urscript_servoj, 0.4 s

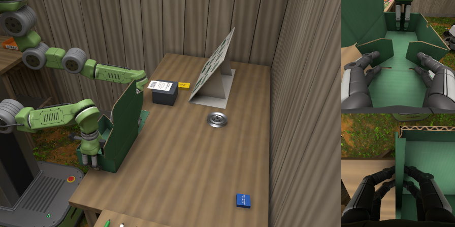R joints -3 -6 73 39 51 -136 -34, 536 -171 807, -1 0 -100, 3 100 0, 2, tips 18 -8 145, 18 11 146, -18 9 145, -18 -9 146. L joints 11 10 60 9 104 -120 25, 560 64 819, -3 -91 -41, -100 4 -1, 81, tips 18 48 146, 18 -48 147, -18 -48 147, -18 49 147. Torso joints 618. Base. Camera 973 -842 1640, -17 77 -61, 98 21 0
servoj([-0.0603, -0.0995, 1.2826, 0.6807, 0.8929, -2.3775, -0.5892]) # right
rq_move(250) # right
set_thumb([0.018, -0.008, 0.145]) # right
set_index([0.018, 0.011, 0.146]) # right
set_middle([-0.018, 0.009, 0.145]) # right
set_ring([-0.018, -0.009, 0.146]) # right
servoj([0.1931, 0.1815, 1.0478, 0.1574, 1.8196, -2.0928, 0.4411]) # left
rq_move(92) # left
set_thumb([0.018, 0.048, 0.146]) # left
set_index([0.018, -0.048, 0.147]) # left
set_middle([-0.018, -0.048, 0.147]) # left
set_ring([-0.018, 0.049, 0.147]) # left
set_torso([0.618])
set_base([0.000, 0.000, 0.0000])

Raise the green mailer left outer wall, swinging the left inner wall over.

servoj([-0.0611, -0.0945, 1.2820, 0.6755, 0.8921, -2.3770, -0.5822]) # right
rq_move(252) # right
set_thumb([0.018, -0.009, 0.145]) # right
set_index([0.018, 0.012, 0.146]) # right
set_middle([-0.018, 0.010, 0.146]) # right
set_ring([-0.018, -0.010, 0.146]) # right
servoj([0.3174, 0.1805, 1.1235, 0.1530, 1.8307, -2.2783, 0.4006]) # left
rq_move(90) # left
set_thumb([0.018, 0.048, 0.147]) # left
set_index([0.018, -0.049, 0.146]) # left
set_ring([-0.018, 0.048, 0.147]) # left
set_base([0.000, 0.000, -0.0002])
